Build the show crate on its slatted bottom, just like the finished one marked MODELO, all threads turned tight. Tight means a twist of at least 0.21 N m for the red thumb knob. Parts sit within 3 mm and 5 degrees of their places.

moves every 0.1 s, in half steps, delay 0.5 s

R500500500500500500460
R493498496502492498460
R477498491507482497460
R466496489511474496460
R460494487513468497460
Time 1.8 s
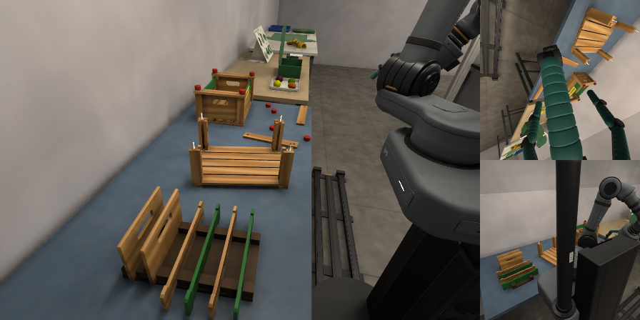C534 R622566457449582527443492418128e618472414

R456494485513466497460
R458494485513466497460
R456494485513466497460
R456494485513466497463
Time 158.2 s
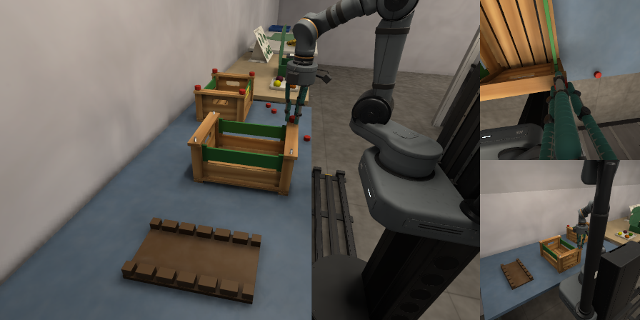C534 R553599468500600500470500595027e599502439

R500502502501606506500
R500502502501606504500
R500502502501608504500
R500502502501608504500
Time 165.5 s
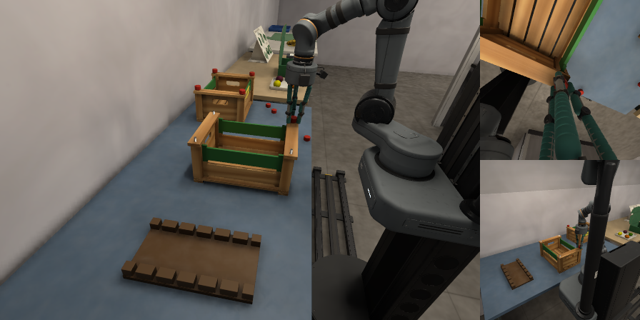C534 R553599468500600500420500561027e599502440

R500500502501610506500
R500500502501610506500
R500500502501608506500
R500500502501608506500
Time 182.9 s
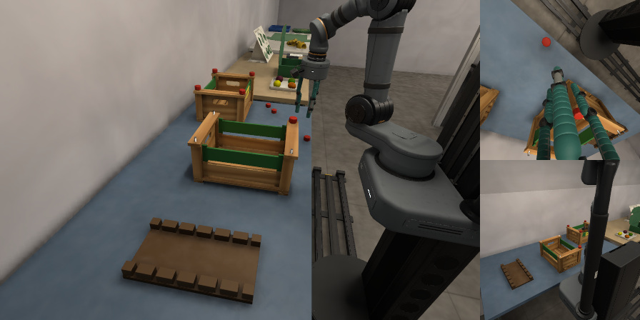C534 R570602491499600501593501464050e596503443

R506542509502498500500
R502518502
hold
hold
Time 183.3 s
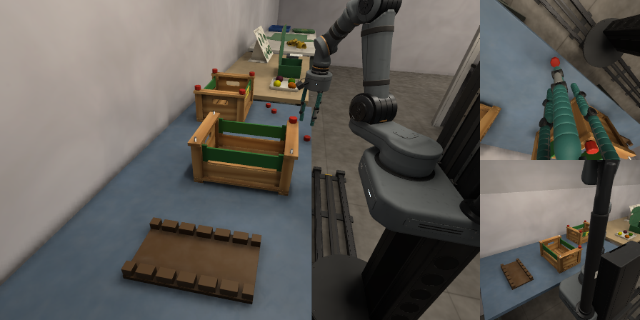C534 R580619504500600501594500466050e595508463

hold
R498520500500502500500
R498540500498504500500
R498546500
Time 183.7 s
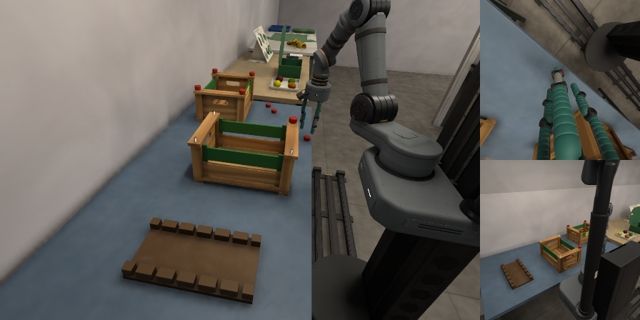C534 R582627506500600501594501467050e595510467

R498542500
R498536498
R500530498
R500516500
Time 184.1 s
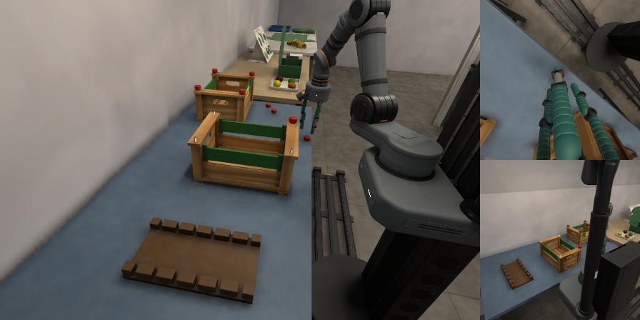C534 R582630506500600501594501466050e593512470

hold
R500500500
R500500500500500500460
R500500500500500500460
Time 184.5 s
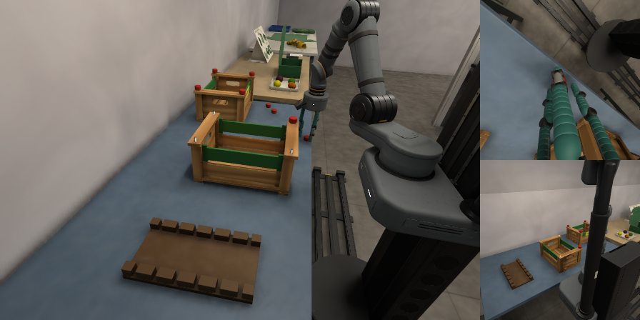C534 R581638506500600500594500465050e591515475

R500500500500500500460
R500500500500500500460
R500500500500500500464
hold
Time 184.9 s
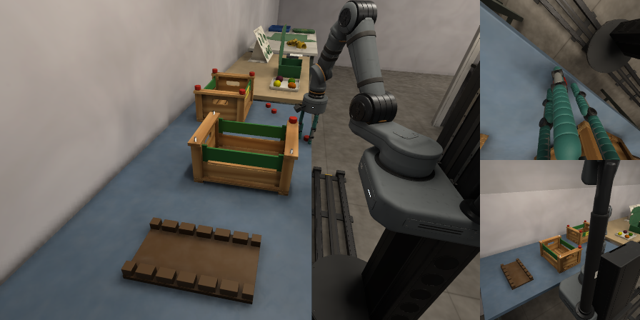C534 R581640506500600501594500465050e591516476

hold
hold
hold
hold
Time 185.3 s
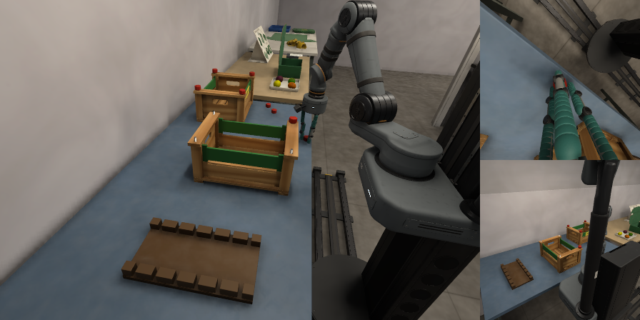C534 R581640506500600501594500465031e591516476

hold
hold
hold
hold
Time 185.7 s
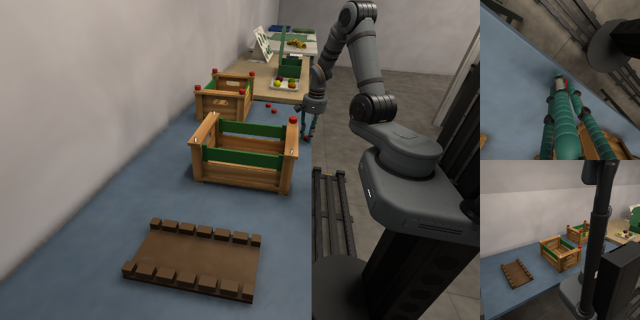C534 R581640506500600501594500465028e591516476

R500482500
R500466500500498500500
R500464500500494500500
R500472500500492500500
R500486500500494500500
R500496500
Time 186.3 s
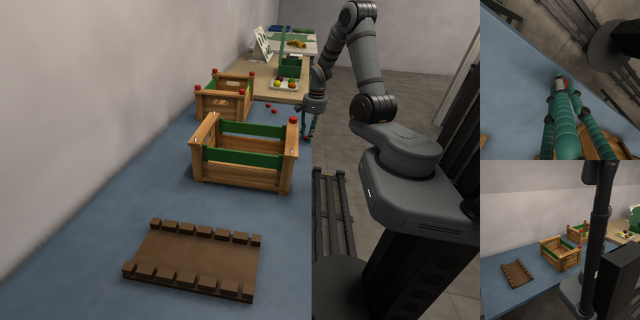C534 R581639506500600501594500465028e591515475

hold
hold
hold
hold
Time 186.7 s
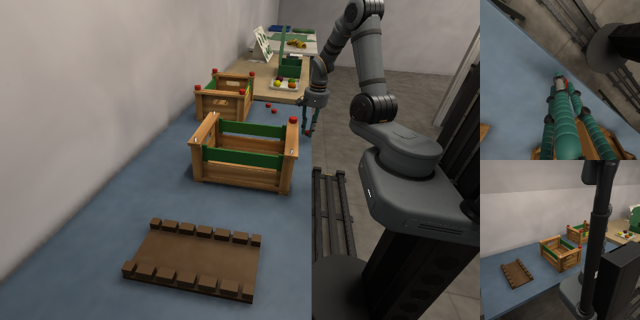C534 R581633506500600501595501469028e593512471

R500494500e505494503
R500484500e505484503
R502472500e502472502
R500464500e500462502
R498454500e500456498
R500446500e502454492
